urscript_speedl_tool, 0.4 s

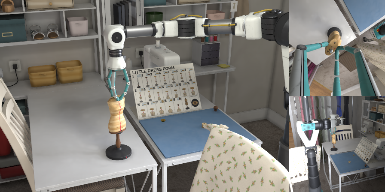R -128 632 1467, 1 100 -2, 66 -2 -75, 20, tips 0 -40 199, 4 2 200, -4 2 200. Base. Camera 1698, -1 39 92, 100 1 0

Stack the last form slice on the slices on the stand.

speedl(in_tool([0.000, 0.000, 0.000, 0.00, 0.00, 0.00]), a=5)
rq_move(85)
set_thumb([0.000, -0.121, 0.009])
set_index([0.164, 0.094, 0.028])
set_middle([-0.163, 0.093, 0.027])
set_base([0.000, 0.000, 0.000])
